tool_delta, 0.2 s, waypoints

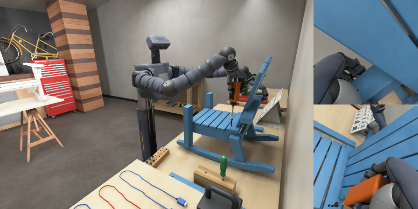R 406 214 828, 0 100 -1, 81 1 58, 36, tips 15 20 124, 22 72 126, 4 72 126, -13 71 122, -27 68 109. L 677 336 1028, 3 100 -3, -72 4 70, 43, tips 15 -18 124, 20 -76 126, 4 -76 125, -12 -74 122, -28 -86 110. Base. Camera 664, -2 30 95, 100 7 0

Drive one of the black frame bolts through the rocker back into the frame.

R502498498500500500485t502528492i499484496m500492498r501495499l500500500 L502501495501500502485t496456483i500531490m500511497r500508499l500499499 B500500500
